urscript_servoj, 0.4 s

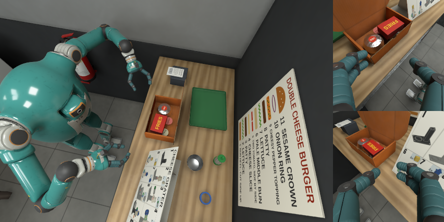R joints 34 43 7 133 66 -83 94, 465 -173 201, 60 59 -54, 70 -72 0, 31, tips 0 -25 146, 12 24 147, -12 24 147. L joints 18 77 5 131 88 -57 87, 430 234 171, 51 -57 -65, -75 -66 -1, 82, tips 0 51 145, 12 -48 147, -12 -49 147. Torso joints 466. Base. Camera 679 -311 959, -8 46 -89, 98 21 3
servoj([0.5905, 0.7506, 0.1139, 2.3272, 1.1478, -1.4470, 1.6369]) # right
rq_move(192) # right
set_thumb([0.000, -0.025, 0.146]) # right
set_index([0.012, 0.024, 0.147]) # right
set_middle([-0.012, 0.024, 0.147]) # right
servoj([0.3196, 1.3386, 0.0863, 2.2915, 1.5354, -0.9951, 1.5219]) # left
rq_move(89) # left
set_thumb([0.000, 0.051, 0.145]) # left
set_index([0.012, -0.048, 0.147]) # left
set_middle([-0.012, -0.049, 0.147]) # left
set_torso([0.466])
set_base([0.000, 0.000, 0.0000])

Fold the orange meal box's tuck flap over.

servoj([0.7577, 0.7276, 0.0546, 2.1173, 1.2184, -1.3954, 1.4873]) # right
rq_move(163) # right
set_thumb([0.000, -0.032, 0.146]) # right
set_index([0.012, 0.031, 0.147]) # right
set_middle([-0.012, 0.031, 0.147]) # right
servoj([0.4995, 1.2804, 0.0237, 2.0505, 1.7002, -1.0372, 1.2339]) # left
rq_move(145) # left
set_thumb([0.000, 0.037, 0.145]) # left
set_index([0.012, -0.033, 0.147]) # left
set_middle([-0.012, -0.034, 0.147]) # left
set_base([0.000, 0.000, 0.0005])
